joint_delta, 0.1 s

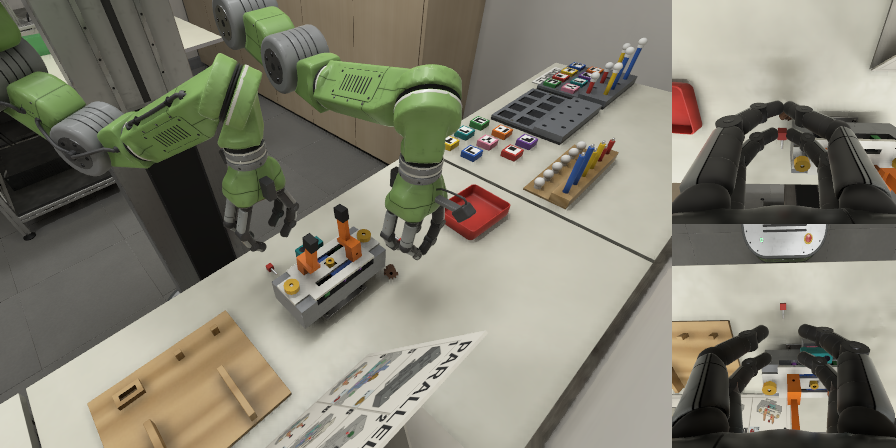R joints -30 -16 56 77 110 159 50, 413 -6 121, 1 -1 -100, -1 100 -1, 32, tips 18 -24 147, 18 24 146, -18 24 147, -18 -24 146. L joints -4 14 52 36 135 126 -130, 599 159 107, 1 0 -100, 0 -100 0, 0, tips 18 6 145, 18 -8 145, -18 -14 147, -18 10 147. Torso joints 746. Base. Camera 857 -203 582, -56 45 -69, 66 75 -6

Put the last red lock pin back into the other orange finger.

R480492377602564428584501t500500501i500500500m500500500r500500500 L446517476511509483564500t500483491i500524487m500528486r500473485 B500500500
